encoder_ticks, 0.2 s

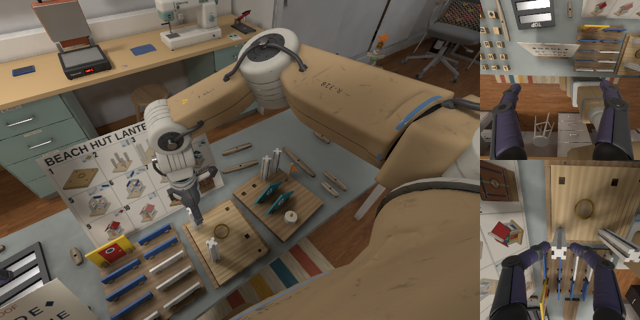R joints 89 9 -115 81 -64 1 -13, 405 -141 111, 2 0 -100, -100 8 -2, 32, tips 0 -24 146, 0 24 147. L joints 121 32 -101 115 -83 25 -97, 346 223 344, 0 0 -100, 0 -100 0, 126, tips 0 75 146, 0 -74 147. Torso joints 606. Base. Head -38 48. Camera 79 -48 677, 52 -41 -75, -62 -79 0
3055,2154,739,2975,1314,2054,1905,32,0,-24,146,0,24,147,3426,2406,894,3362,1099,2337,942,126,0,75,146,0,-74,147,606,0,0,2048,1615,2596

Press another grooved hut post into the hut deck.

3103,2194,763,3035,1279,2073,1915,32,0,-24,146,0,24,146,3426,2406,894,3362,1099,2337,943,126,0,75,146,0,-74,147,606,0,0,2048,1615,2596
